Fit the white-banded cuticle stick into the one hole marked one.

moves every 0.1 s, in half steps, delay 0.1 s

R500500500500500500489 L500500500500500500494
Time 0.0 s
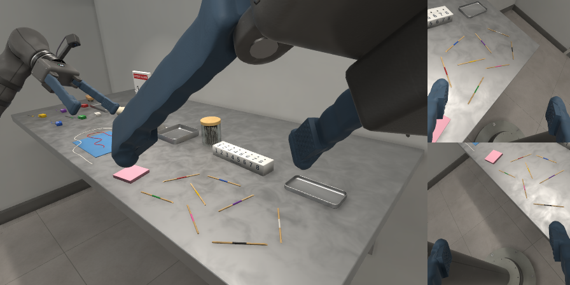C523 R496522295460566563591524533124e530547207 L424543407574556462475471408124e331564391

R505508511501498499500 L509504495504504502500
R515520527501494499469 L523508486511508503484
R527536552503488497500 L544514477520514506500
R539552573504484496480 L562520469528520509484
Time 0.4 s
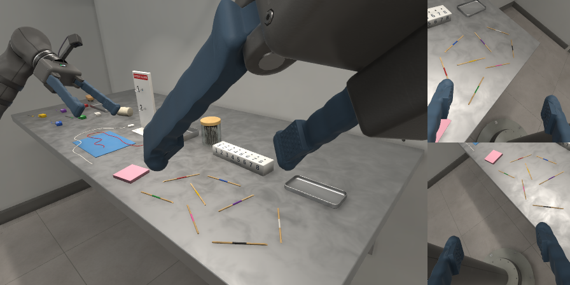C523 R498524298458566562590523536093e530548208 L428544405571559462472475407108e332562393

R547562588506480494500e505520540 L573524464534524512500e534460553
R551568595507480493477e506522550 L580526460536526512489e545456559
R553568596509480495500e506522555 L582526458536528512500e556456559
R553568596510480493477e507518560 L580526460536528512490e565456560
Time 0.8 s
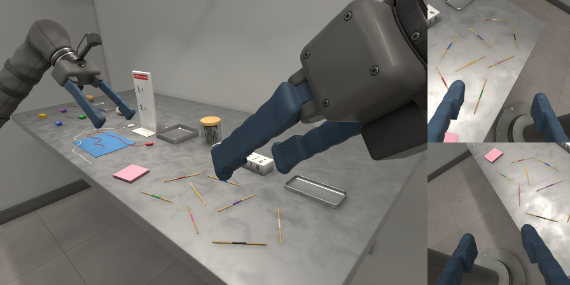C523 R506535314453565559586519547054e531551216 L441548398561572466459491409086e339555402

R553570596507480493500e507514562 L580526460536526512500e578460556
R553570596509480492483e508510567 L580526460538526511489e589464550
R551572595507480493500e508508570 L583526460537526509500e601470545
R550574593507480493493e507506571 L583524460537528509489e609472540
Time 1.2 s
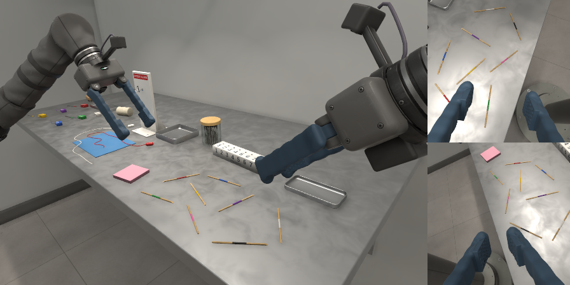C523 R515546329447564555580515559021e533553227 L454553392550583474445506417065e354548412

R549578592507482493500e504506574 L583524460535528511500e618472534
R549582589507482493496 L583524460538528511490e622470527
R546586586507484493500 L583526460538528511500
R546588583507484493500 L583526460538528511494
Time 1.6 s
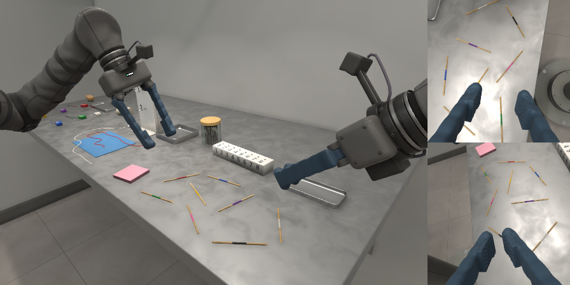C523 R523560344443564551572510568011e534553240 L468557385540590485431519430045e374543417

R545588582507484493500 L583528460536528512500
R546590583507484493496 L583532460536526512497e617440504
R546590583507484493500 L582536461536526512500e613430500
R545590582507484493495 L582540461537526509497e610422494
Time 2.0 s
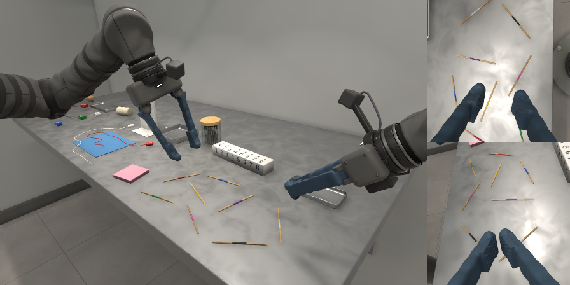C523 R531575358439564548565506576004e533552255 L482563378531595499420526446036e395533418

R541582575506484492500 L582544461537528509500e612422484
R534572565504486493500 L583548460535528511497e615422473
R527554552503490494500 L583548460536528512500e617422461
R520540539503494494500 L583548460536528512497e619424448
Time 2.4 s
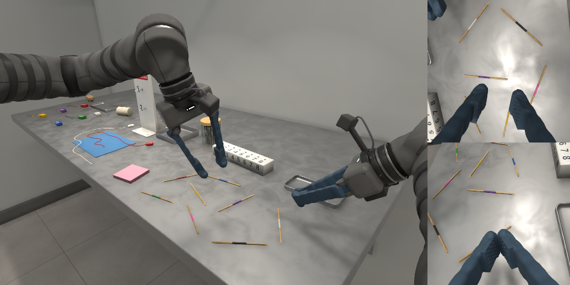C523 R536588369436564544558502582000e531547272 L496570371526595515411529466030e414520414

R515526524 L582546458536528512500e619424437
R508514514 L582546458535528511497e617428422
R506506506501500499500 L583546460535528511500e615432410
L583548460535528511500e610446398
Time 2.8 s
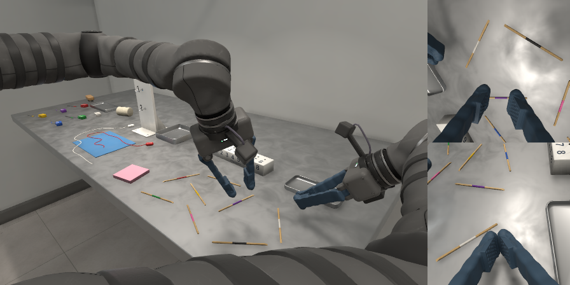C523 R538591373437564543557500582000e529544278 L510578365522592531405527487024e435508401

R500500500500500500500 L577544462534526509500
L566536468528522509500
L553528474522518506500e559492425
L540520481515514505497
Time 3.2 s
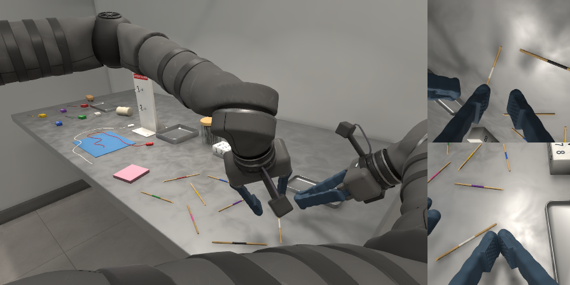C523 R538591373437564543557500582000e529544278 L521585360522587545403522505024e449504385

L526514487510510502500
hold
hold
L501500499500500500500
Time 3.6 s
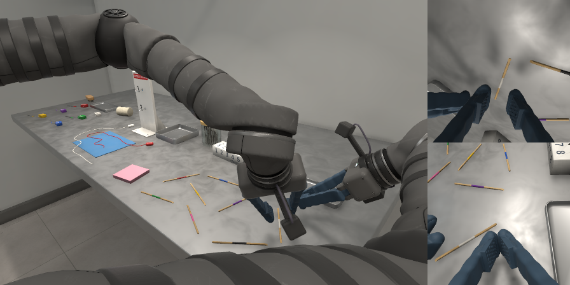C523 R538591373437564543557500582000e529544278 L525587358523585548403521510021e452503381

hold
hold
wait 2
R488504508
R474508519
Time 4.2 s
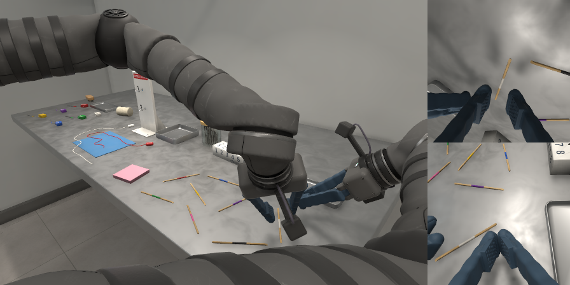C523 R538591373437564543557500582000e529544278 L525587358523585548403521509021e452503381

R455514534
R445516541
R450516537
R463514527
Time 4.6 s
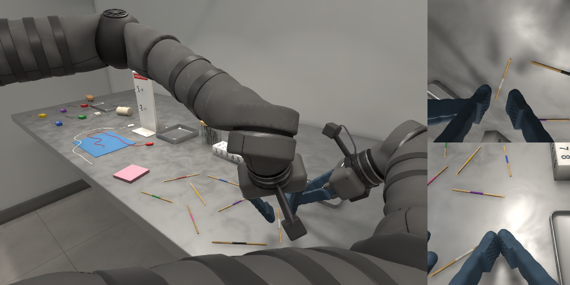C523 R531593378437564543557500582000e526547280 L525587358523585548403521509021e452503381

R477514516
R490516507
R497518503
R500516500
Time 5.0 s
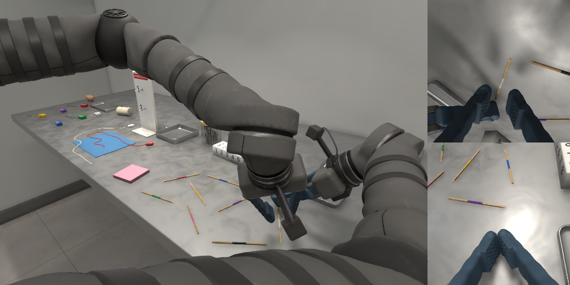C523 R527596381437564543557500582000e525549281 L525587358523585548403521509021e452503381

R500510503
R500508503
R501508504
R501508504
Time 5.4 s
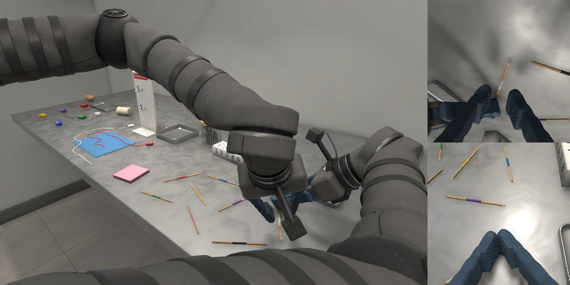C523 R527596381437564544557500582000e524549282 L525587358523585548403521509021e452503381

hold
hold
hold
hold
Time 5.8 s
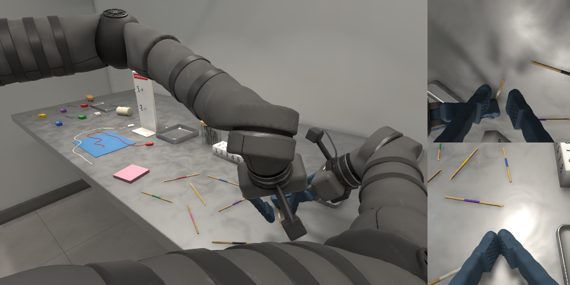C523 R528597382437564543557500582000e524548283 L525587358523585548403521509021e452503381

L504520510
L508536520501502501500
L509544524
L508536520
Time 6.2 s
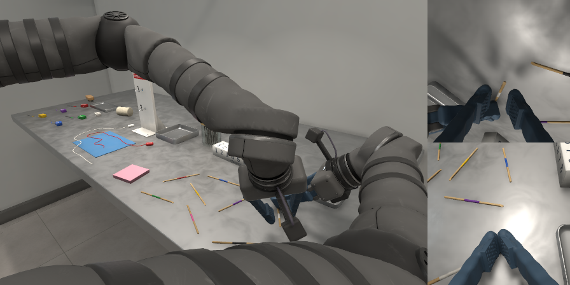C523 R528597382437564544557500582000e524548283 L525590360522585548403520510021e452506381

L505522514
L503514509
hold
hold
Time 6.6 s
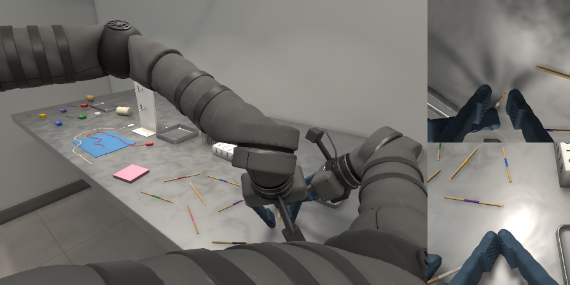C523 R528597382437564544557500582000e524548283 L526594362522585548403520510021e452508381

hold
L500500500500500500479
hold
hold
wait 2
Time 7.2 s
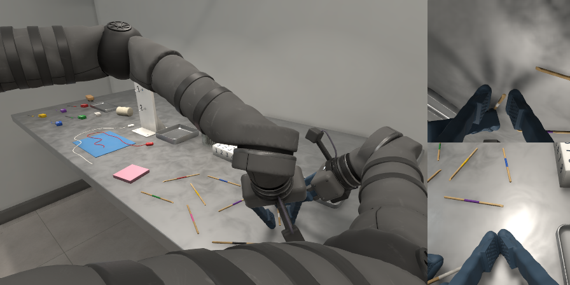C523 R528597382437564544557500582000e524548283 L526594362523585548403520510012e452508381

hold
R499504499
R503496497 L500498500
R509482492 L500494500
R527460479 L500476500
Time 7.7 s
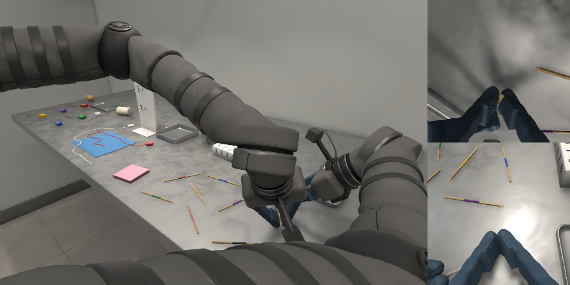C523 R528596381437564543557500582000e525548283 L526594362523585548403520510002e452508381

R545442469 L500460500
R553440463 L500448500
R550448466 L501448501
R533466477 L501464501
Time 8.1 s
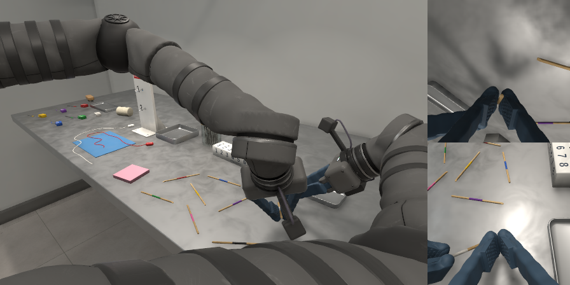C523 R535588377437564544557500582000e529543279 L526588362523585548403520511002e452503382

L501480501
R504494496 L500494500
hold
hold
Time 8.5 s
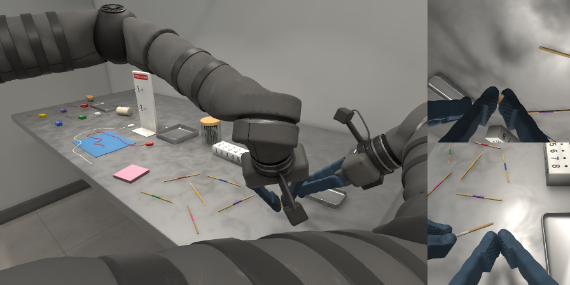C523 R538585374437564543557500582000e530541278 L526584362522585548403520510002e452501382

hold
R517480486500502500500e506500489 L497488514494496497500
R535458473500506500500 L492476530489488494500
R552436459500510500500 L486456549480480488500
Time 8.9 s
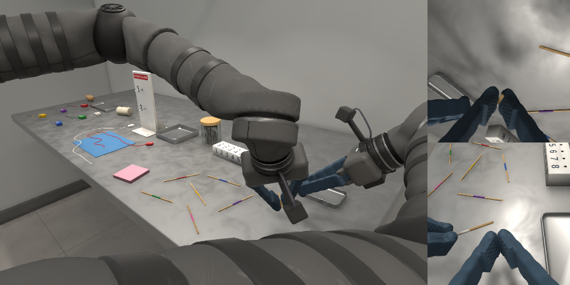C523 R540582373438564544558500582000e531541277 L526583364523586547403522508002e450500384

R556428452500512500500 L483446560476474487500
R554432455500510500500 L481436570474470484500e430492577
R546440462500508500500 L480436574472468482500
R535456473500506500500 L478438576472468482500
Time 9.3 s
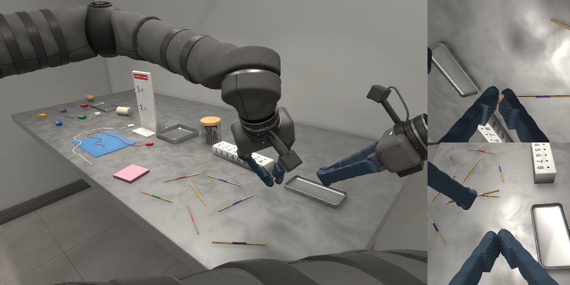C523 R549570365441565548563500578000e536537269 L523573375524590537405530488002e439499396

R525468479 L478442576472468482500
R514482486 L480452577474468484500
L478464579472468482500
R501498499 L478478581472468482500
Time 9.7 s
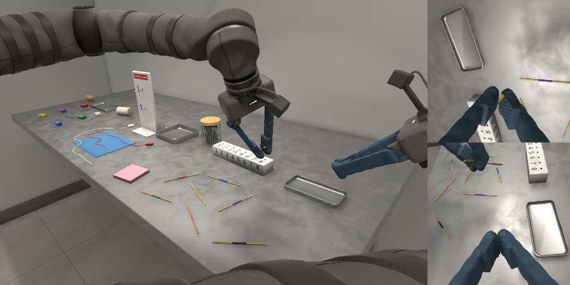C523 R552566362442565549564500577000e537535267 L519564388527592527413535466002e427499407

L478486584472468482500
L477492586472468482500
L477492586472468482500
L475494587472468482500
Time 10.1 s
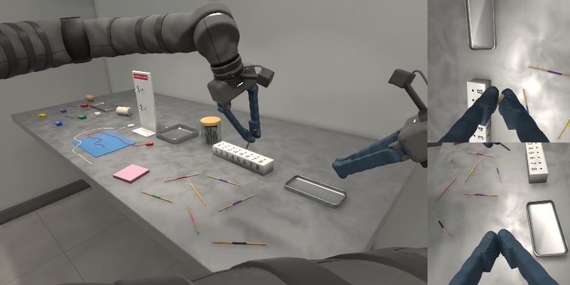C523 R552566362441564549564500577000e537535267 L516562402532593517425536445002e414504414

L478494587472468482500
L478496587472468482500
L477496589472468482500
L475498590472468482500
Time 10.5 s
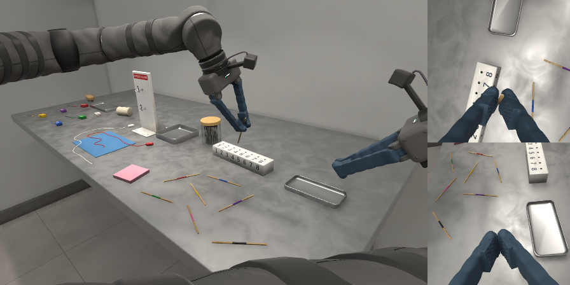C523 R552566362441564549564500577000e537535267 L512561416539592508441532426002e403510419

L475500593472468482500
L476500594472468482500
L476502594472468482500
L475502593472468482500
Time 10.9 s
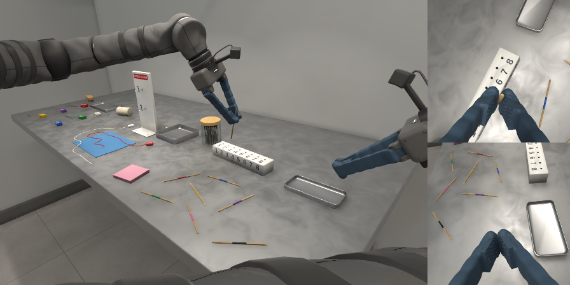C523 R552566362441564549564500577000e537535267 L508561432547588501459524412002e395515421

L475504593472468482500
L475508593474468481500
L477516589474468484500
L481528576476472484500
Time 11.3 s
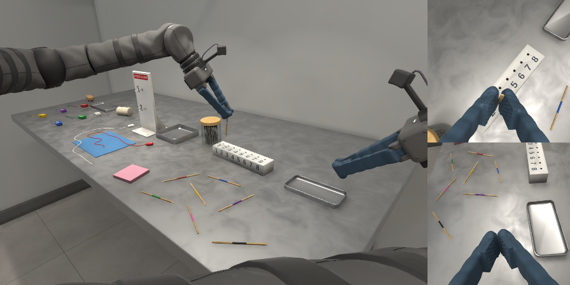C523 R552566362441564549564500577000e537535267 L504562447556583497478512403002e389520422

L486538560480476488500
L491542539486482491500
L494538525490486493500
L497524514
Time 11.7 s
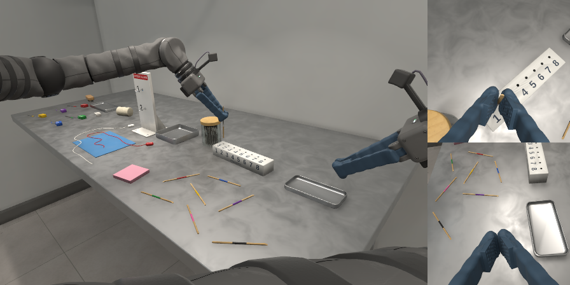C523 R552566362441565549564500577000e537535267 L502569456561579496490503401002e387525421

hold
hold
L500502500
hold
hold
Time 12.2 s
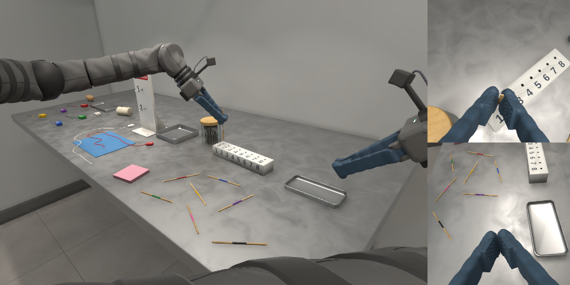C523 R552566362441565549564500577000e537535267 L502570456562578496491502400002e387526421

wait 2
L499504501
L499508501
L498512504
L500514503
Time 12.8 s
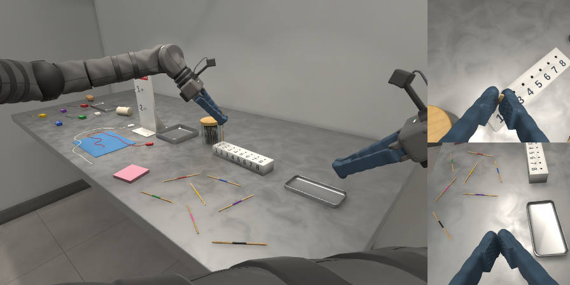C523 R552566362441565549564500577000e537535267 L501571457562578496491502400002e387526421

L499516501
L500516500
L500514500
L500514500
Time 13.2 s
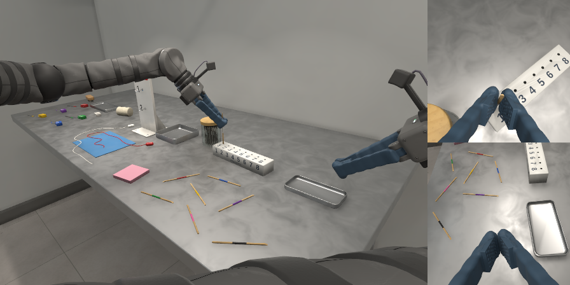C523 R552566362441565549564500577000e537535267 L501574457562578496491502400002e387528421

L500514500
L500514500
L500514500
L500516500
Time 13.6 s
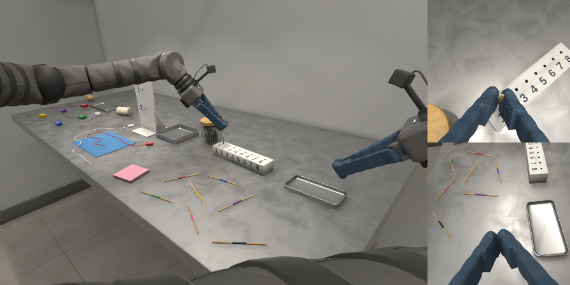C523 R552566362441565549564500577000e537535267 L501576457562578496491502400002e387529420

L500516500
L500516500
L500514500
L500514500
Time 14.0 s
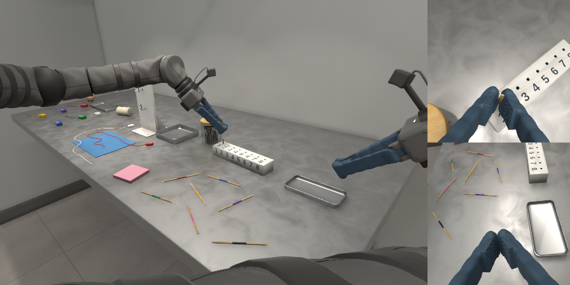C523 R552566362441565549564500577000e537535267 L501579457562578496491502400002e387530420

L500514500
L500514500
L500514500
hold
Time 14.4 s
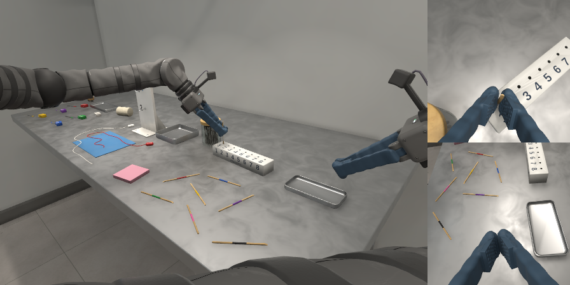C523 R552566362441565549564500577000e537535267 L501581457563578496491502400002e387531420

L500500500
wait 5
L500500500500500500521
hold
hold
hold
hold
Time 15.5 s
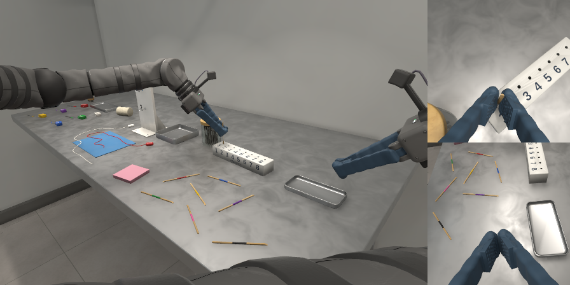C523 R552566362441565549564500577000e537535267 L501581457562578496491502400014e387531420

hold
L497496500500500500503
L489482500
L479462501500500500508
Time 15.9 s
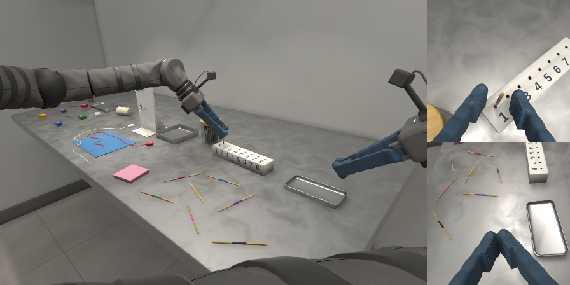C523 R552566362441565549564500577000e537535267 L501580457562578496491502400030e386530420

L462432503
L449410504500500500508
L439394506
L439396503500500500504
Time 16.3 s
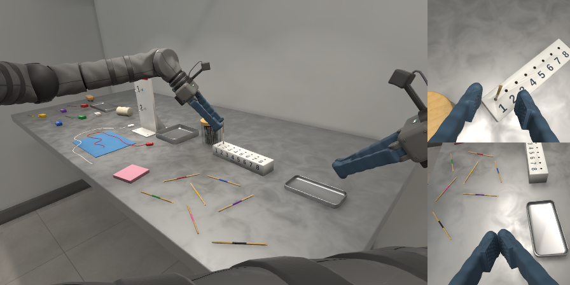C523 R552566362441564549564500577000e537535267 L495569457562578496492502400046e378524422

L449410502
L462434500
L479464501
L490484501
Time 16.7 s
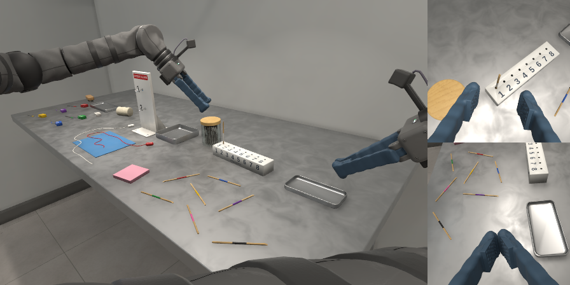C523 R552566362441564549564500577000e537535267 L487555458563578497492503400050e372519423

hold
hold
hold
hold
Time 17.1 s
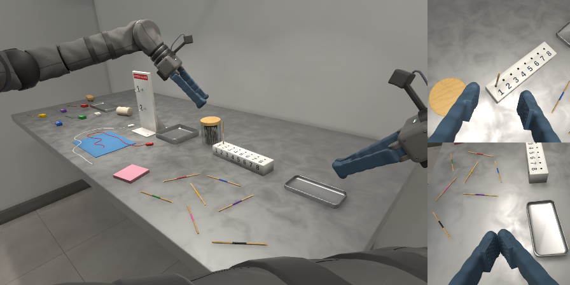C523 R552566362441565549564500577000e537535267 L486554458563578496492502400050e372518423

hold
hold
hold
hold
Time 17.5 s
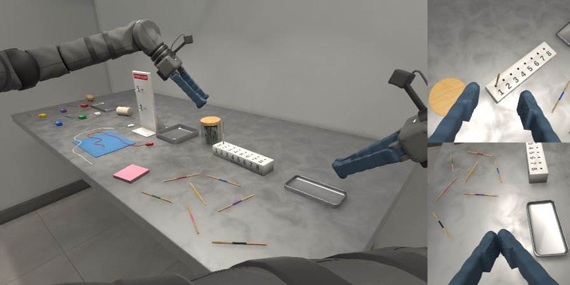C523 R552566362441565549564500577000e537535267 L486554458562578496492502400050e372518423

hold
hold
hold
hold
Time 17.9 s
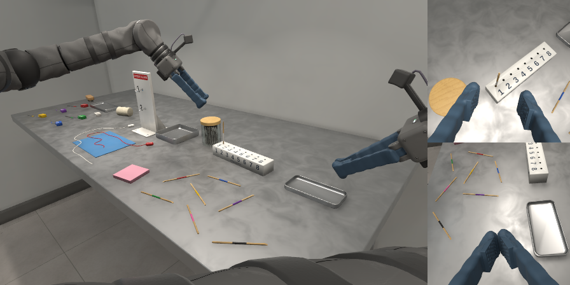C523 R552566362441565549564500577000e537535267 L486554458562578496492502400050e372518423

done
